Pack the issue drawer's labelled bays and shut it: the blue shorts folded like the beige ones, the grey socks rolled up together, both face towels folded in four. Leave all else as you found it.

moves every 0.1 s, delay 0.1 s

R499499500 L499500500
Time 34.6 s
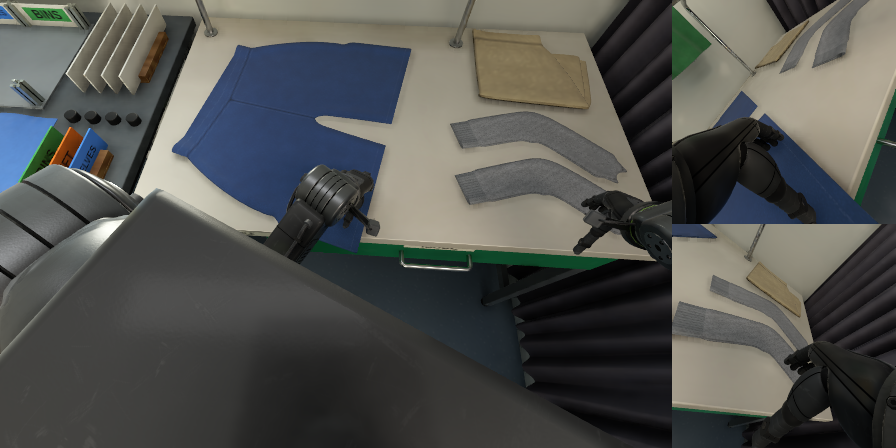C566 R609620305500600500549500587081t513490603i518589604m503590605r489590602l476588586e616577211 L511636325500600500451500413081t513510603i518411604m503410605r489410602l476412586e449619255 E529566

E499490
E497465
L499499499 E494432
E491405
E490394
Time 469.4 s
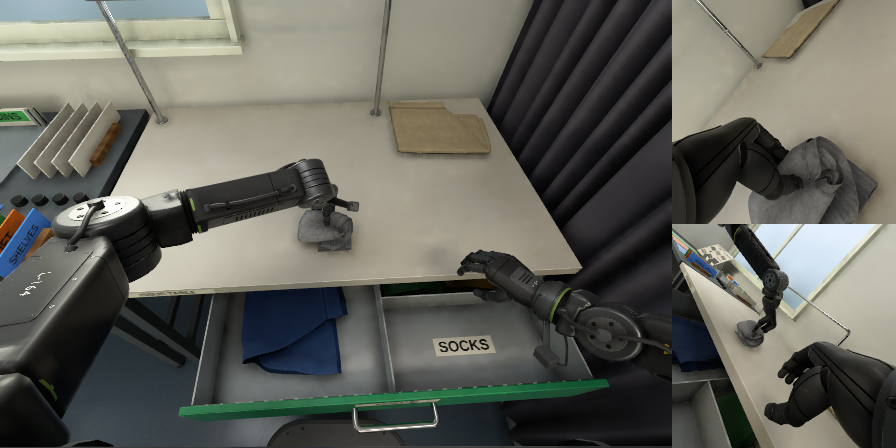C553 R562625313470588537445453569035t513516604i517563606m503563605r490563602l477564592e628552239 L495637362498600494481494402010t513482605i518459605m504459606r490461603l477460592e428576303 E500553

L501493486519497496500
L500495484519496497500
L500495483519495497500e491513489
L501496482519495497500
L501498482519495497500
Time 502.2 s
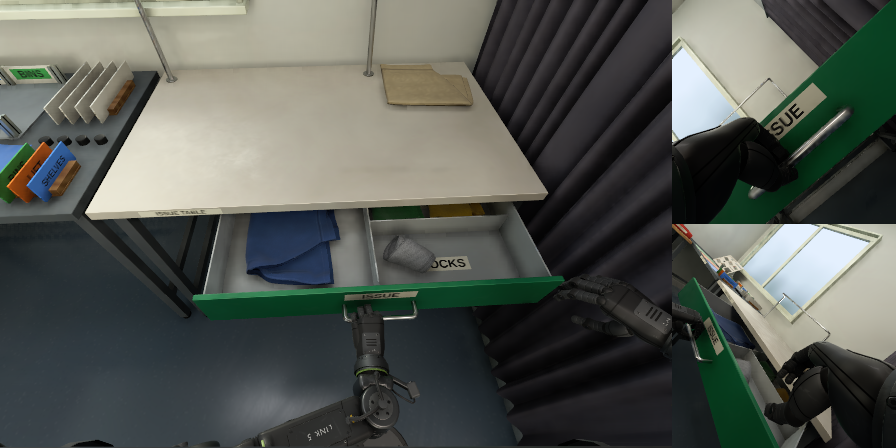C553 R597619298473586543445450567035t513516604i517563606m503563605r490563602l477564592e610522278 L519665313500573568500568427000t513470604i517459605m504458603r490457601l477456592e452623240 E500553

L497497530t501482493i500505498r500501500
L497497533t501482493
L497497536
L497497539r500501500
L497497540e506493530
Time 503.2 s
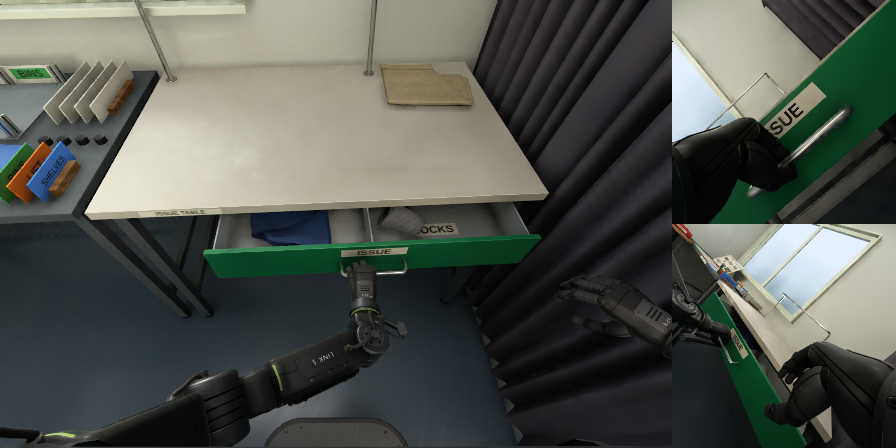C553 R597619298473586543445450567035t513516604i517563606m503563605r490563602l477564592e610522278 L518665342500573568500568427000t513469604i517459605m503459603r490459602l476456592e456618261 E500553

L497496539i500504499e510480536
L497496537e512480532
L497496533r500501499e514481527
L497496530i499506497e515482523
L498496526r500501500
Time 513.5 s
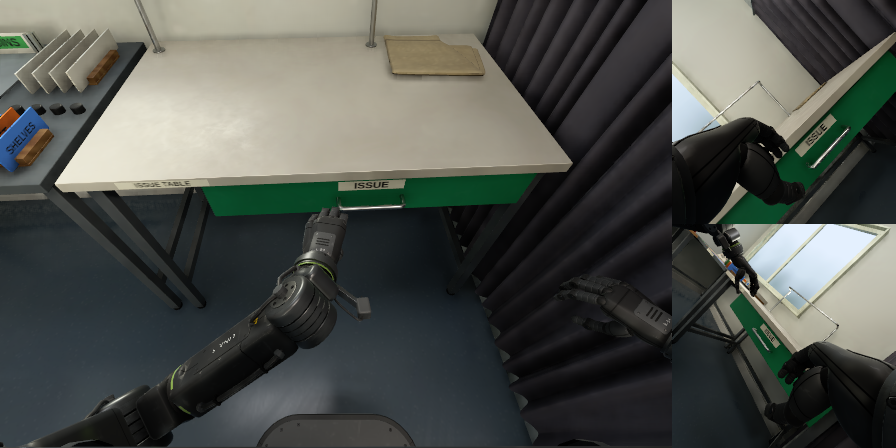C553 R598619298473586543445450567035t513516604i517563606m503563605r490563602l477564592e611523278 L501611329511582556484557420042t512488604i518434605m503433606r489433602l477431592e429619254 E500553

hold
hold
hold
hold
hold
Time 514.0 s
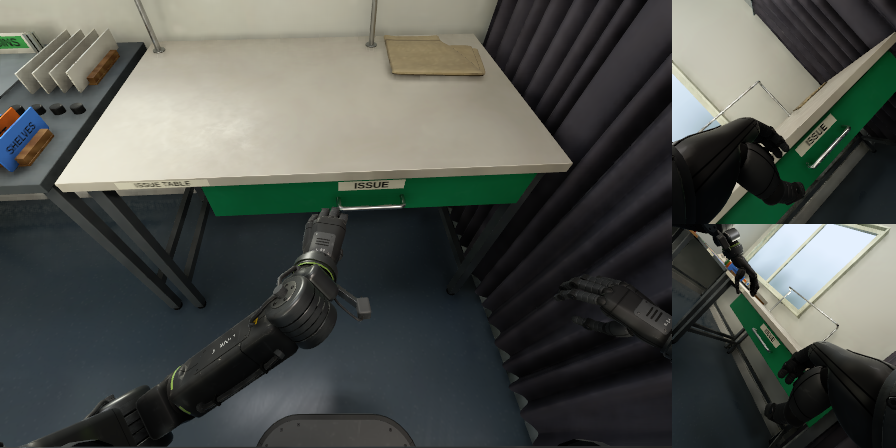C553 R598619298473586543445450567035t513516604i517563606m503563605r490563602l477564592e611523278 L501611329511582556484557420042t512488604i518434605m503433606r489433602l477431592e429619254 E500553

done
